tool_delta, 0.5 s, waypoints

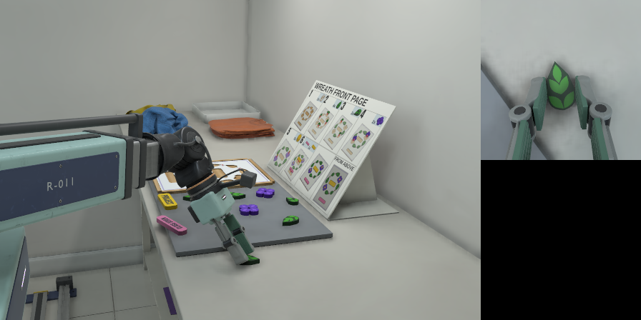R 12 453 867, 52 83 -17, -31 0 -95, 28. Base. Camera 476, 1 30 96, 100 -2 0

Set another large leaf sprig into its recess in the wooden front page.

R514460455508500488497
